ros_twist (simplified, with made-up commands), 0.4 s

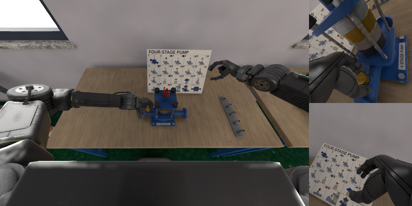R 517 -282 1092, 30 50 -81, 94 0 34, 38, tips 13 14 104, 20 65 105, 5 64 105, -8 34 55, -17 33 50. L 425 42 888, -2 1 -100, -71 70 2, 29, tips 13 -19 104, 20 -60 105, 6 -60 105, -8 -34 55, -18 -33 50. Base. Head 0 57. Camera 123 0 1440, 54 0 -84, 0 -100 0

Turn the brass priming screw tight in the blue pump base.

right_twist: {linear: {x: 0.000, y: -0.002, z: -0.001}, angular: {x: 0.00, y: 0.00, z: 0.00}}
right_gripper: {position: 0.038}
right_thumb: {thumb_x: 0.000, thumb_y: 0.000, thumb_z: 0.000}
right_index: {index_x: 0.000, index_y: 0.000, index_z: 0.000}
right_middle: {middle_x: 0.000, middle_y: 0.000, middle_z: 0.000}
right_ring: {ring_x: 0.000, ring_y: 0.000, ring_z: 0.000}
right_little: {little_x: 0.000, little_y: 0.000, little_z: 0.000}
left_twist: {linear: {x: 0.000, y: 0.000, z: -0.002}, angular: {x: 0.01, y: 0.00, z: -0.80}}
left_gripper: {position: 0.013}
left_thumb: {thumb_x: 0.003, thumb_y: -0.029, thumb_z: -0.007}
left_index: {index_x: -0.002, index_y: 0.013, index_z: -0.005}
left_middle: {middle_x: -0.003, middle_y: 0.010, middle_z: -0.004}
left_ring: {ring_x: 0.000, ring_y: 0.000, ring_z: -0.005}
left_little: {little_x: 0.000, little_y: 0.000, little_z: -0.003}
cmd_vel: {linear: {x: 0.000, y: 0.000}, angular: {z: 0.000}}
head: {pan: 0.00, tilt: 0.00}
